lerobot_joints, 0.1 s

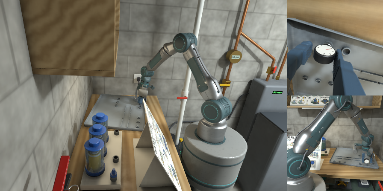R joints 24 36 102 11 36 -54, 574 -212 43, 15 6 -99, -36 93 0, 56. Torso joints 191. Base. Camera 51 1014 720, 34 -84 -42, -91 -40 7
{"j1.pos": 24.0, "j2.pos": 36.1, "j3.pos": 101.8, "j4.pos": 10.9, "j5.pos": 35.9, "j6.pos": -53.7, "grip.pos": 62, "t1.pos": 190.6, "forward.pos": 0.0, "left.pos": 0.0, "turn_left.pos": 0.0}

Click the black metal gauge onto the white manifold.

{"j1.pos": 24.0, "j2.pos": 36.2, "j3.pos": 101.6, "j4.pos": 10.8, "j5.pos": 36.2, "j6.pos": -53.7, "grip.pos": 38, "t1.pos": 190.6, "forward.pos": -0.1, "left.pos": -0.1, "turn_left.pos": 0.0}
